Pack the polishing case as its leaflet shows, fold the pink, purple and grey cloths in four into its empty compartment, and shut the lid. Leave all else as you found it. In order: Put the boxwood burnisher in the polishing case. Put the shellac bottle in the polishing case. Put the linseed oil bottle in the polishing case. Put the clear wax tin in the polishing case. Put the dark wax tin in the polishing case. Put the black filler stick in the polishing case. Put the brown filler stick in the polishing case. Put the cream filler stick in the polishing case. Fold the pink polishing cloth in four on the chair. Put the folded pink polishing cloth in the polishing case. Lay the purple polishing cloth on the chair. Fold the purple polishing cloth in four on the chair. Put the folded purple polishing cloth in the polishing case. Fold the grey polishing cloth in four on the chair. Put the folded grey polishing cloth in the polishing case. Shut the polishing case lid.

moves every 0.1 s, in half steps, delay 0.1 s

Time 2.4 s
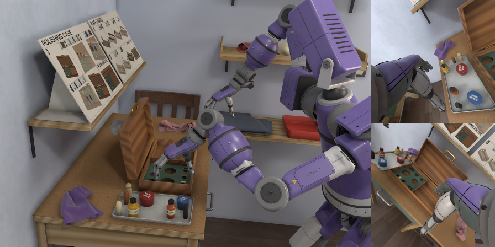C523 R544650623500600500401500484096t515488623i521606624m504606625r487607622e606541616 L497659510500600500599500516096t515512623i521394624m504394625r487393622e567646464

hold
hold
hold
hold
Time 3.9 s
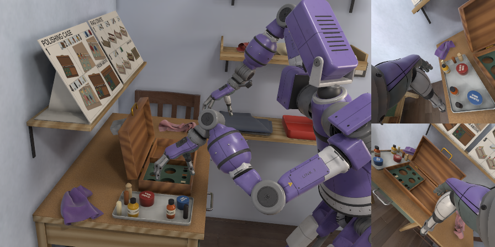C523 R542650628500600500401500487096t515488623i521606624m504606625r487607622e605541619 L497659510500600500599500516096t515512623i521394624m504394625r487393622e564649463

L524500470500496500500 B510492491
L527502469499496497500 B510492491
L528500467499496497500 B511492489
L528500465500496500500 B512491488
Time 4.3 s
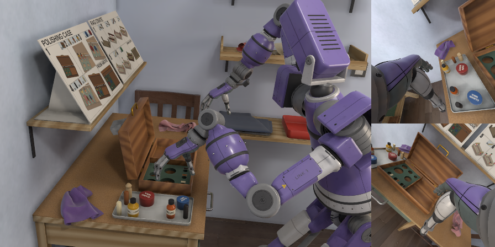C523 R540650633500600500401500490096t515488623i521606624m504606625r487607622e602541623 L498659509500600500599500516096t515512623i521394624m504394625r487393622e560652463

L531502464500496500500 B512490488
L531500461498494499500 B512490489
L532500462 B513490488
L533500460501496498500 B513490488
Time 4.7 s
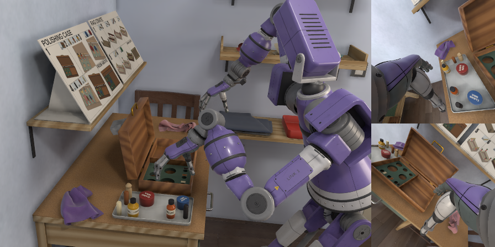C523 R538650640500600500400500493096t515488623i521606624m504606625r487607622e600541627 L498659509499600500599501516096t515512623i521394624m504394625r487393622e557654463

L530500461501494498500 B513490488
L531500461500494500500e521504465 B513490488
L532500463500496500500e521498459 B513490488
L532500463498496499500e517490453 B512490488
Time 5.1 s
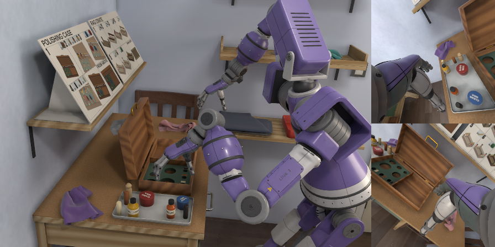C523 R536650647500600500400500497096t515488623i521606624m504606625r487607622e598541632 L497659509500600500599500516096t515512623i521394624m504394625r487393622e553656461

L530500462499494497500e516486448 B512490488
L529500464501494498500e516484451 B512490489
L528500465e519486454 B511491489
L526502469500496500500e519490460 B510492490
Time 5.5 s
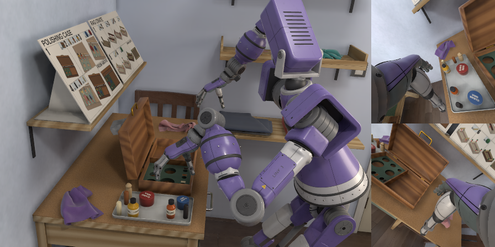C523 R535650654500600500400500501096t515488623i521606624m504606625r487607622e596541637 L497659509500600500599500516096t515512623i521394624m504394625r487393622e548653456

L525500471500496500500e518490466 B510492490
L522498472e518492470 B509493491
L518500477501498498500e517494474 B508494493
L519502479501496498500e516496478 B507494494
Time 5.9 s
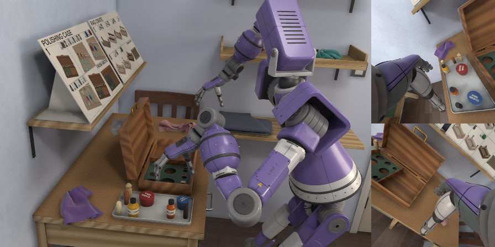C523 R534650659500600500400500503096t515488623i521606624m504606625r487607622e594541640 L497659509500600500599500516096t515512623i521394624m504394625r487393622e546651454

L516500482 B506495494
L511498485500498500500 B505496495
L510500488 B504497496
L507500492 B503498497
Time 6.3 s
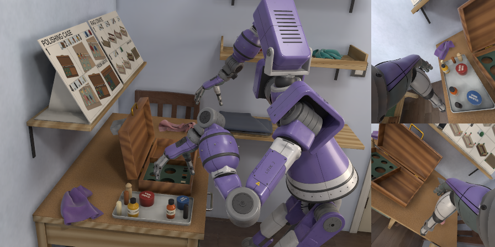C523 R534650663500600500400500505096t515488623i521606624m504606625r487607622e594541643 L497659510500600500599500516096t515512623i521394624m504394625r487393622e545651454

L504500495
hold
hold
hold
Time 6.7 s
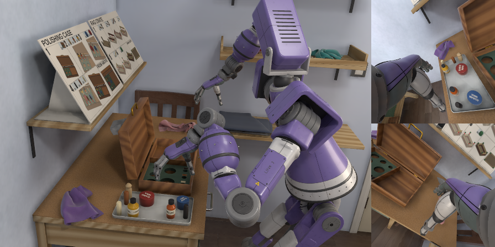C523 R534650663500600500400500505096t515488623i521606624m504606625r487607622e594541643 L497659509500600500599500516096t515512623i521394624m504394625r487393622e545651453

hold
E501500
E511501
E534501
E565503
E598504
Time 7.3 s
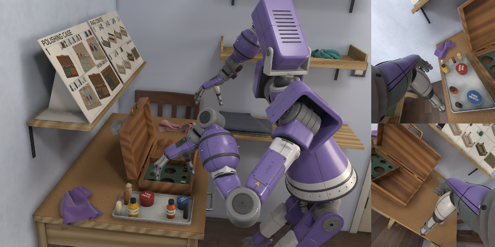C523 R534650663500600500400500505096t515488623i521606624m504606625r487607622e594541643 L497659509500600500599500516096t515512623i521394624m504394625r487393622e545651454

E624505
E642505
E650506
E648506
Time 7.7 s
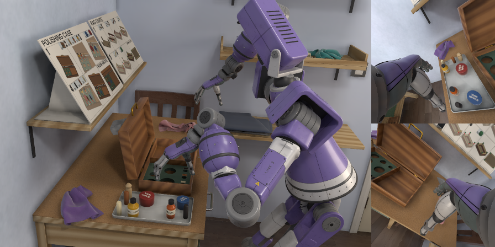C523 R534650663500600500400500505096t515488623i521606624m504606625r487607622e594541643 L497659509500600500599500516096t515512623i521394624m504394625r487393622e545651454

E635505
E611504
E580503
E546502
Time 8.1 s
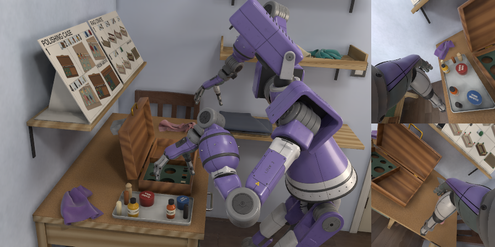C523 R534650663500600500400500505096t515488623i521606624m504606625r487607622e594541643 L497659509500600500599500516096t515512623i521394624m504394625r487393622e545651454

hold
hold
hold
hold
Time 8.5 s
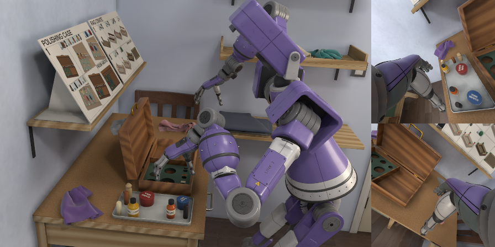C523 R534650663500600500400500505096t515488623i521606624m504606625r487607622e594541643 L497659509500600500599500516096t515512623i521394624m504394625r487393622e545651454

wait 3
Lr500502501
Li501500500m501500500r500525500
Li502500500m502500500r501555484
Li502500500r502558458
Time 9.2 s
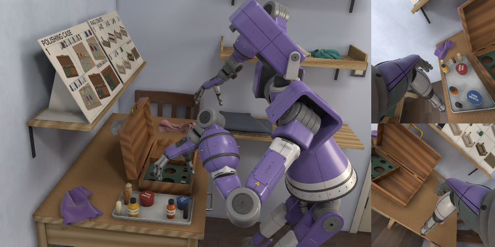C523 R534650663500600500400500505096t515488623i521606624m504606625r487607622e594541643 L497659509500600500599500516096t515512623i522395624m505394625r488424620e545651454

Lr502536446
Lr501510465
Lr501501486
Lr501500496
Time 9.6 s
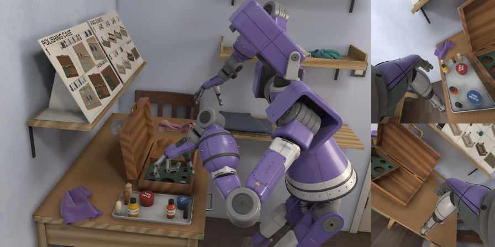C523 R534650663500600500400500505096t515488623i521606624m504606625r487607622e594541643 L497659509500600500599500516096t515512623i523394624m506394625r490459569e545651454

Lt500499500i500501500m500501500
L494502504500502500500
L486504510500506500500t500497501i501503501m500503500e492488496
L478508518500510500500e486478492
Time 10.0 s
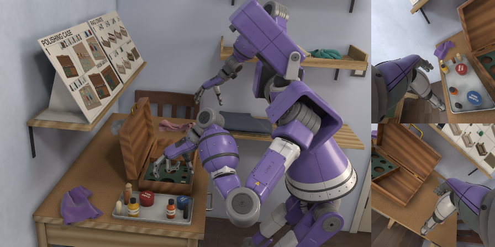C523 R534650663500600500400500505096t515488623i521606624m504606625r487607622e594541643 L496659511500600500599500513096t515511623i523396625m506395625r490459566e544650453

L470512523500512500500t500495501i500505501m500503500e482478496
L464514527500514500500i500502501m500501500e482488504
L464514527500516500500t500489502i500505501m500505500r500500498
L464514527500516502500t500498500i500502500m500503500r500501500
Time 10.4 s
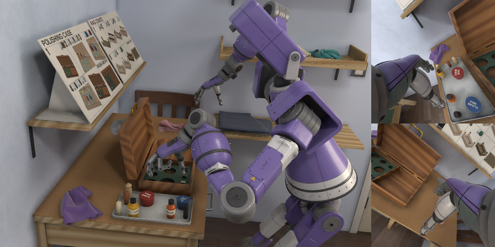C523 R534650663500600500400500505096t515488623i521606624m504606625r487607622e594541643 L489662516501600500600499503090t515504625i524400626m506399625r490459566e540647454

L463512529502516502500t500497499i500502499m500505500
L463514529500516500500t500499499i500501499m500505500
L461514529500516500500t500497500i500503500m500505500
L461514529500516502500t500496500i500505500m501505500
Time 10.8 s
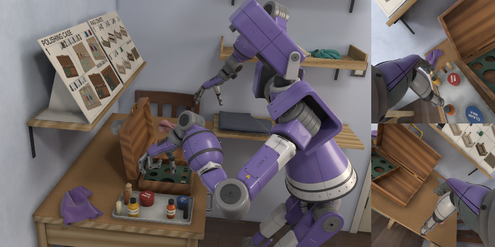C523 R534650663500600500400500505096t515488623i521606624m504606625r487607622e594541643 L481665523501600500600499491081t515500624i524404625m506405625r490460566e537647459

L464514527500516502500t500495500m501505500
L464514525502516502500t500496500i500504500m500505500
L464514527502514500500t500495500i500504500m500505500
L464518527500514500500t500496500i500504500m500505500
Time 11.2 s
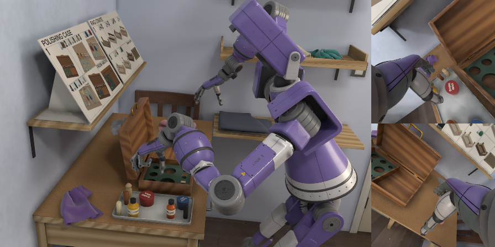C523 R534650663500600500400500505096t515488623i521606624m504606625r487607622e594541643 L473668529501600500598499479070t515495624i524410626m506411625r490460566e534647464

L464520525500516502500t500496500i500504500m500505500
L464524523500516502500t500496500i500504500m500505500
L464530521502514500500t500496500i500505500m500505500
L464536519502514500500t500496500i500504500m500505500
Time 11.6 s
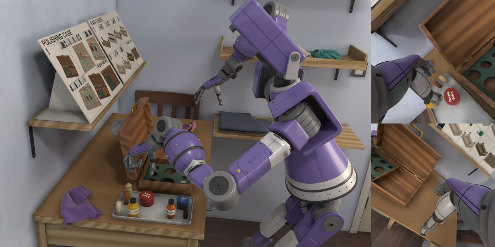C523 R534650663500600500400500505096t515488623i521606624m504606625r487607622e594541643 L465674534501600500595499468059t515490624i524415626m506418625r490460566e531647469

L466536519500514502500t500496500i500505500m500505500
L466536517500512502500t500496500i500505500m500505500
L468532515500512502500t500496500i500505500m500504500
L478524512500508502500t500496500i500505500
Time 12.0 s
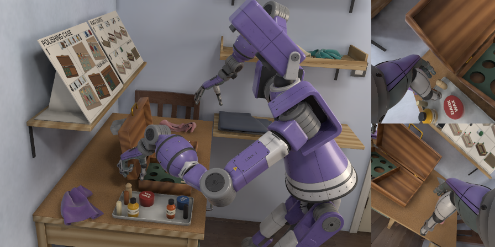C523 R534650663500600500400500505096t515488623i521606624m504606625r487607622e594541643 L457682538500600500591500459048t515485624i524421626m506424625r490460566e529648474

L486514508500504500500t500497500i500502500m500502500
L494506504502502500500t501487498i499507499m500507498r500499498
L498502502t500499500i500501500m500499500r500499500
Lm500498500
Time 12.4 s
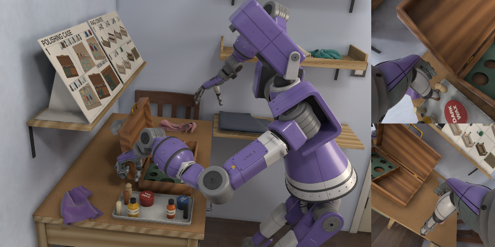C523 R534650663500600500400500505096t515488623i521606624m504606625r487607622e594541643 L455684540500600500590500457034t516477624i523427625m506428624r490460565e529648475

hold
hold
L500506500
L500514500
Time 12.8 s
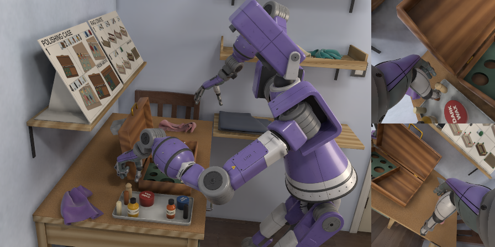C523 R534650663500600500400500505096t515488623i521606624m504606625r487607622e594541643 L455684540500600500590500457042t515482624i524425626m506425625r490459566e529648475

L498524500
L498530500t500499500i500501500
L498532500t500494499i500503499m500502500r500500499
L500532500t500498500i500502500r500501500
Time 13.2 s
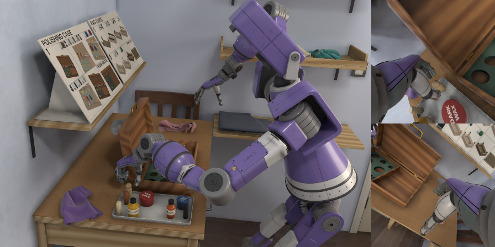C523 R534650663500600500400500505096t515488623i521606624m504606625r487607622e593541643 L455690540500600500590500457039t515480624i524426625m506425625r490459566e530650476

L500530498t500494499i500503500m500502500e504504500
L500528500t501489498i499506499m500505499r500500497
L500520500t500498500i500501500m500501500r499500500
L500514500t500505501i500498500r500500501
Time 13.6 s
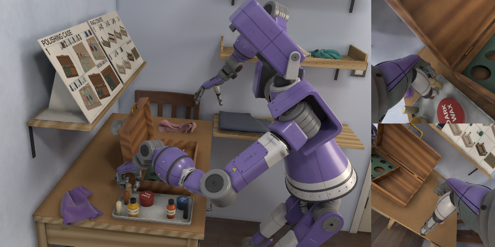C523 R534650663500600500400500505096t515488623i521606624m504606625r487607622e594541643 L455696540500600500590500457026t516472623i523431625m506429624r490460564e531651477

Lm500498501r500500502
hold
hold
Lt500496500i500502500m500503500
Lt500495500i500504500m500505500
